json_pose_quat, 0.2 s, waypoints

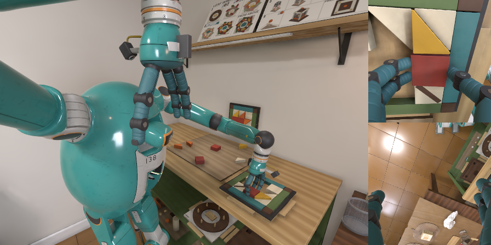R 327 -250 451, 0 0 -100, 0 100 0, 126, tips 0 -75 146, 12 74 147, -12 74 147. L 491 199 40, -9 -4 -100, -47 -88 8, 47, tips 0 32 145, 12 -32 147, -12 -32 147. Base. Camera 472 -506 534, -38 88 -28, 92 39 0
{"right": {"position": [0.327, -0.250, 0.451], "rotation": [0.000, -0.001, -1.000, -0.001], "gripper": 0.126, "thumb": [0.000, -0.075, 0.146], "index": [0.012, 0.074, 0.147], "middle": [-0.012, 0.074, 0.147]}, "left": {"position": [0.491, 0.199, 0.040], "rotation": [0.029, 0.969, -0.244, -0.039], "gripper": 0.047, "thumb": [0.000, 0.032, 0.145], "index": [0.012, -0.032, 0.147], "middle": [-0.012, -0.032, 0.147]}, "base": [0.000, 0.000, 0.000]}

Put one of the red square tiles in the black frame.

{"left": {"position": [0.491, 0.199, 0.039], "gripper": 0.048, "thumb": [0.000, 0.034, 0.145], "index": [0.012, -0.034, 0.147], "middle": [-0.012, -0.033, 0.147]}}
